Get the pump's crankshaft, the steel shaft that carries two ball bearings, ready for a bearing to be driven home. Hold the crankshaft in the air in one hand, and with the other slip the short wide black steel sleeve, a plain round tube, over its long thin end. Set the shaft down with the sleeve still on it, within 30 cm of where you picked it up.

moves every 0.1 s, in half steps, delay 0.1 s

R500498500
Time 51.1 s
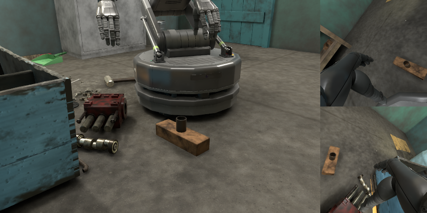C522 R455534498500600500525500403096t515488623i521606624m504606625r487607622l472604602e425444582 L534532505500600500475500597096t515512623i521394624m504394625r487393622l472396602e583488586

R501506503 L501508503
R500522504502500501500e504514497 L500522504502500501500e491518509
R500536504e506526494 L500536504e485536515
R500536500e506528494 L500538500e483544514
R503518495e504518497 L503518495e487530507
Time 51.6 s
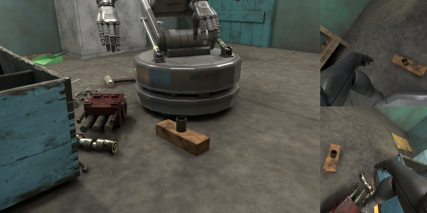C522 R455541499500600501525501403096t515488623i521606624m504606625r487607622l472604602e426448582 L534539506500600501475499597096t515512623i521394624m504394625r487393622l472396602e581494588

R503502495498500499500 L503500495498500499500e491510504
Le496500503
R500498500 L500498500
L502502501500500500500
hold
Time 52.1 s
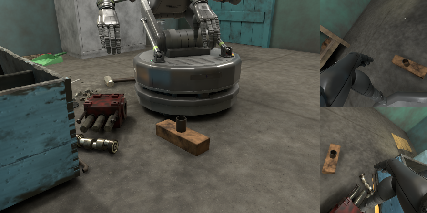C522 R455541498500600500525500403096t515488623i521606624m504606625r487607622l472604602e426449581 L534539505500600500475500597096t515512623i521394624m504394625r487393622l472396602e580495589

Rt500501500i500499500m500499500r500499500l500499500 Lt500499500i500501500m500501500r500501500l500501500
R511506497t500506501i500494501m500493500r500493500l500495503 L501502498495502504500t500494501i500506501m500507500r500507500l500505503
R523516492t500512501i500489501m500488500r500488500l500492504 L505508496488502509500t500489501i500511501m500512500r500512500l500508504
R535526487t500515501i500486501m500488500r500488500 L508516490481504514500t500485501i500514501m500512500r500512500
R541532484t500513500i500488500m500488500r500488500l501493503 L510520490478506520500t500487500i500512500m500512500r500512500l501507503
R549540481t500512500i500489500m500488500r500488500l501493503 L512524486476508523500t500488500i500511500m500512500r500512500l501507503
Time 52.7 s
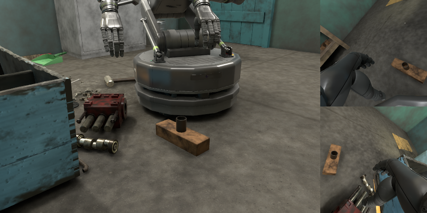C522 R461547496500600501525500403072t515504624i521590626m504592625r488592622l472595607e431458581 L535542502491599488478509597072t515496624i521410626m504408625r488408622l472405607e589495590

R554544480t500503500i500500499m500499500r500494500l500492503 L511526483476510528500t500493500i500503500m500503500r500507500l500508502
R558546477t501516499i500493500m500496500r500494500l500491501 L511526483477512529500t500499500m500501500r500501500l500507502
R561546476t500503500i500497500m500496500r500497500l500496500 L514526483479512530500t500499500i500501500m500501500r500502500l500505500
R560548478i500495500l500497500 L515526481484514530500t501483498i500510499m500506499
R560548478497500501500i500499500m500497500l500499500 L513526480487518532500t500498500i500502500m500503500
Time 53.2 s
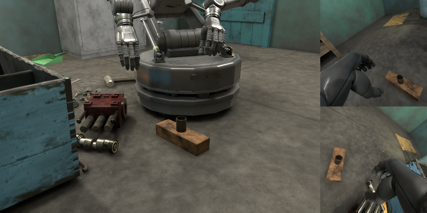C522 R475558490500600501525501403053t515515624i521582625m504584625r488582622l473585609e445475577 L537548498467591473483522596060t515490624i521415626m504414625r488415622l473415609e605494589

R560548478 L514524478492520532500i500501500m500502500
R560546478m500499500e548546471 L515524476494520531500i500498500
R559546475500500500500e532542463 L514524474498522529500
R558548477e533538461 L512522474503524527500
R558548477 L514520471508526527500
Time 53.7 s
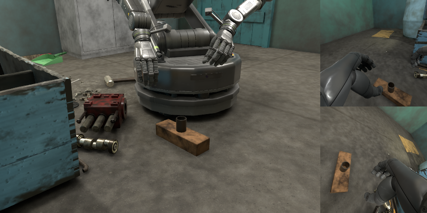C522 R491571484500600500525500403054t515512624i521581625m504582625r488582622l473584609e457487570 L540554492439576478495524597055t515488624i521418625m504417625r488417622l473415609e617495578

R558546477 L514518471512526525500
R558548477 L514518471515526522500
R558548477 L512516470517526519500
R554544480 L512514470519526515500e534482397
R549538481 L511512472521526512500e517484407
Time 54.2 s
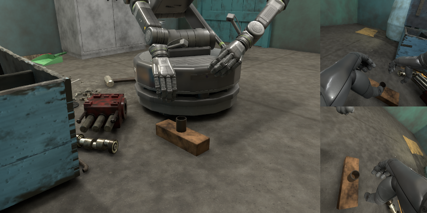C522 R506585478500600500525500403054t515512624i521581625m504582625r488582622l473584609e474495561 L542559485422563503514513598056t515488624i521418625m504418625r488417622l473415609e630492552

R540532485e535516469 L508510477520524509500e505488425
R535526487e522512469 L506508481517518507500e496492445
R523516492e512508479 L504504489510512503500e493496467
R511504497e506504489
R502500501e499500497
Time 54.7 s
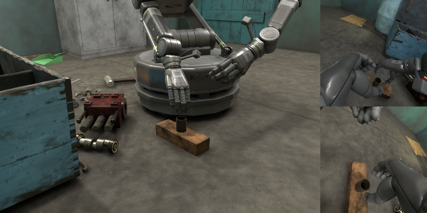C522 R515592475500600500525500403054t515512624i521581625m504582625r488582622l473584609e480498555 L544561480421556524530500596056t515488624i521418625m504418625r488417622l473415609e630490540

hold
hold
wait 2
R497496501
L497496501
hold
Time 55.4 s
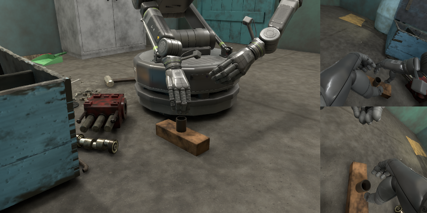C522 R515592475500600500525500403054t515512624i521581625m504582625r488582622l473584609e479498555 L544561481421556524530501596056t515488624i521418625m504418625r488417622l473415609e630490540

hold
hold
R500512500t500501500r500498500l500498500e499504490
R500524500t500507500i500496500m500498500e499506481
R500536500t500502500i500498500l500499500e503508474
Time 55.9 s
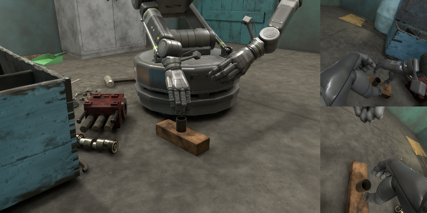C522 R515594475500600500525500403052t515514624i521581625m504581625r488581622l473582609e479499553 L544561481421556524530500596056t515488624i521418625m504418625r488417622l473415609e630490540

R500540500t500507500i500496500m500497500e509508471
R500538500t500498500i500501500m500499500e511508472
R500530500t500501500i500498500m500497500r500497500l500497500e511506476
R500518500t500504500i500495500m500495500r500495500l500495500e506504485
R500506500t500504500i500495500m500495500r500495500e500502491
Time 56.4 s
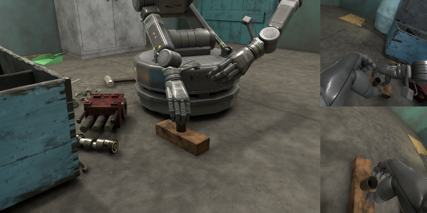C522 R515603475500600500525500403041t515519625i521575625m504575625r488577622l472578609e481500547 L544561481421556524530501596056t515488624i521418625m504418625r488417622l473415609e630490540

Rt500504500i500495500m500495500r500495500l500495500e497500496
Rt500504500i500495500m500495500r500495500l500495500
Rt500504500i500495500m500495500r500495500l500495500
Rt500499500i500499500m500495500r500495500l500495500 L500498500
Rt500505499i500497499m500499499r500494500l500495500
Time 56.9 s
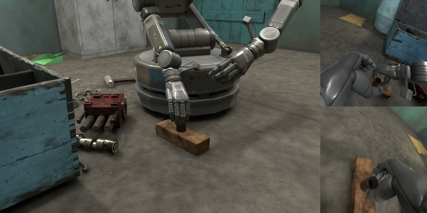C522 R515603475500600500525500403035t515521625i521571626m504570626r488570622l472571609e481500547 L544561481421556524530501596056t515488624i521418625m504418625r488417622l473415609e630490540

Rt501515496i500493498m500498498l500496500
R500494500t502524493i500489497m500496498
R500482500i499488497m500494498
R497470501498500499500i499487497m500493498l500499500
R494458503496498495500t501520495i499486497m500492498
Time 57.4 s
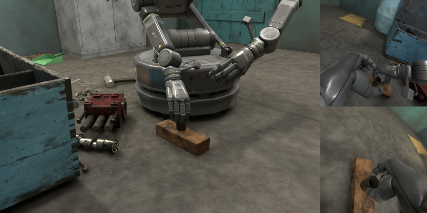C522 R515599475500600499525499403031t516525624i521571625m504571625r488566622l472567609e478500549 L544561480421556524530501596056t515488624i521418625m504418625r488417622l473415609e630490540

R489448508494496490500
R482444513494492483500 L495498502
R475444516490490476500 L486500501
R469446519488488473500 L470500500
R468448521487486470500 L458502497
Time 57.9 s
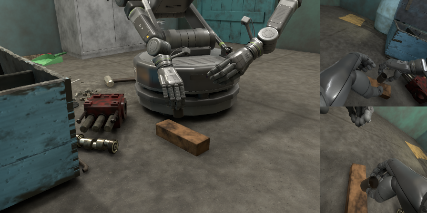C522 R510587478516598492531488406031t515524624i521570625m503571625r488566622l472567609e458494555 L541561480421556524530501596056t515488624i521418625m504418625r488417622l473415609e628491539

R466448520487486470500 L447502496
R465450522487486470500 L439504499
R466452520487488470500 L436504499
R469454519487488470500 L437504498
R472458517488490473500 L445504497
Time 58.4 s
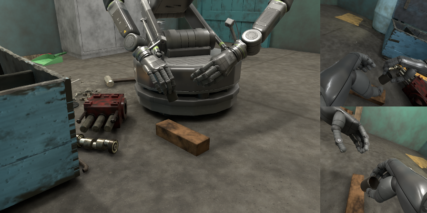C522 R502574483543589485536467412031t515524624i521570625m503570625r488565622l472567609e441485556 L526563480421556524530501595056t515488624i521418625m504418625r488417622l473415609e618495536

R476466514491490479500 L454502497
R484476509493494487500 L470502500
R493488505497498494500 L486500501
hold
hold
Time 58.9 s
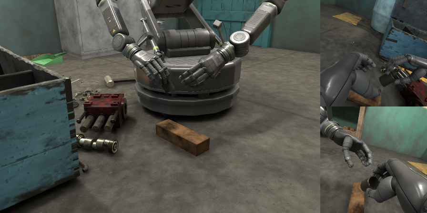C522 R499569485554583483535459416031t515524624i521570625m503570625r488565622l472567609e436483556 L518564479421556524530500596056t515488624i521418625m504418625r488417622l473415609e612496534

hold
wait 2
R504498502 L502496501
hold
R502496501
hold
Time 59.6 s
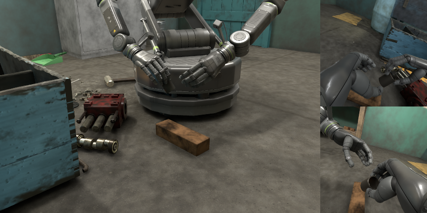C522 R500569485554583483535459416031t515524624i521570625m503570625r488565622l472567609e437483556 L519563479421556524530500596056t515488624i521418625m504418625r488417622l473415609e613496534

hold
R500498500 L488510505501500503500t500499500i500501500m500502500r500502500l500502500e482506499
L475522509t500495500i500503500m500501500r500503500l500503500e460512506
L463530514501500503500t500498500i500502500m500502500r500502500
L458532514501500503500t500494500i500503500m500502500r500502500
L456532514501500503500t500501500i500501500r500501500
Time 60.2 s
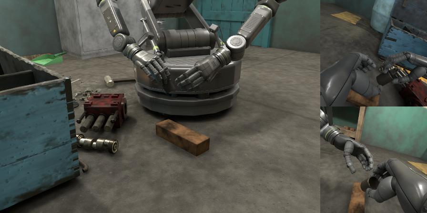C522 R500569485554583483535459416031t515524624i521570625m503570625r488565622l472567609e437483556 L513569481420555525530500595051t515485624i521420625m504419625r488419622l473418609e602499536

L458528514t500501500i500499500
L465522513i500499500
L474516511500500500500
L485508506
hold
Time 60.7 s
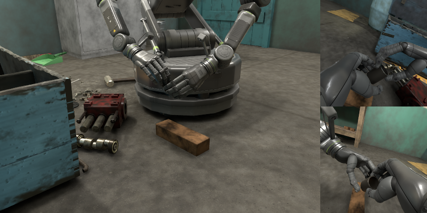C522 R500569485554583483535459416031t515524624i521570625m503570625r488565622l472567609e437483556 L504575484419553525530500595050t515486624i521421625m504420625r488420622l473418609e589500537

hold
Lt500497500i500503500m500503500r500503500l500504500
Lt500495500i500505500m500505500r500505500l500506500
Li500505500m500505500r500505500l500506500
Lt500496500i500505500m500505500r500505500l500506500
Lt500496500i500505500m500505500r500505500l500506500
